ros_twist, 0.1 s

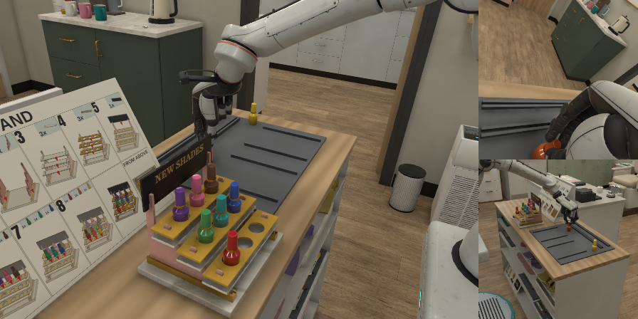R 743 -91 81, 0 0 -100, 76 -65 0, 6, tips 21 53 176, 34 80 178, 9 81 178, -14 58 84, -30 58 76. Base. Camera 299 673 509, 36 -79 -49, -90 -44 4

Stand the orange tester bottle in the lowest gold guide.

twist: {linear: {x: -0.082, y: 0.055, z: 0.100}, angular: {x: 0.00, y: 0.01, z: -0.05}}
gripper: {position: 0.000}
thumb: {thumb_x: 0.000, thumb_y: 0.000, thumb_z: 0.000}
index: {index_x: 0.000, index_y: 0.000, index_z: 0.000}
middle: {middle_x: 0.000, middle_y: 0.000, middle_z: 0.000}
ring: {ring_x: -0.005, ring_y: 0.003, ring_z: -0.011}
little: {little_x: 0.000, little_y: 0.000, little_z: 0.000}
cmd_vel: {linear: {x: 0.000, y: 0.000}, angular: {z: 0.00}}
